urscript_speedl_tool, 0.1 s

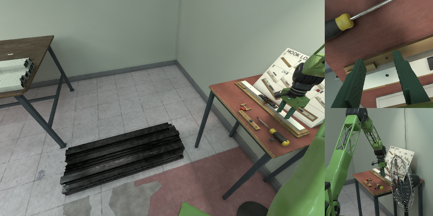R 649 598 542, 2 99 -11, -14 12 98, 44. Camera 1519, 0 71 71, 100 0 0

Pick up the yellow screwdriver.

speedl(in_tool([0.059, -0.076, 0.010, -0.11, 0.00, -1.39]), a=5)
rq_move(147)
